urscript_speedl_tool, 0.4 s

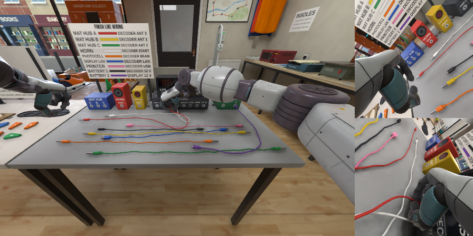R -47 374 684, 6 95 30, -99 2 15, 0, tips 26 46 132, 30 67 135, 9 54 85. L -496 247 433, -27 96 10, -1 10 -100, 5, tips 24 -40 133, 26 -77 135, 9 -54 93. Base. Head 0 33. Camera 397, 0 54 84, 100 0 0

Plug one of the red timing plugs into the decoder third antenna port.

speedl(in_tool([-0.021, 0.004, 0.007, 0.00, 0.00, 0.00]), a=5) # right
rq_move(255) # right
set_thumb([0.000, 0.000, 0.000]) # right
set_index([0.000, 0.000, 0.000]) # right
set_middle([0.000, 0.003, -0.011]) # right
speedl(in_tool([0.000, 0.000, 0.000, 0.00, 0.00, 0.00]), a=5) # left
rq_move(243) # left
set_thumb([0.000, 0.000, 0.000]) # left
set_index([0.000, 0.000, 0.000]) # left
set_middle([0.000, 0.000, 0.000]) # left
set_base([0.000, 0.000, 0.000])
set_head([0.00, 0.00])
